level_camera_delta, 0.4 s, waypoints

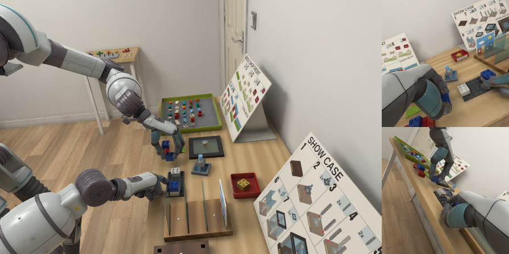R -178 690 658, 26 96 9, 74 -26 61, 0, tips 45 95 117, 40 136 150, 7 50 80. L -136 636 852, 7 98 -20, -100 6 -4, 25, tips 21 -34 153, 30 -79 155, 6 -81 154. Camera 690, -4 52 85, 100 8 0

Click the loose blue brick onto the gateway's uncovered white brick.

R498516497494500506500t500500500i500484505m500500500 L506487489501501500485t504468489i499523492m501511496
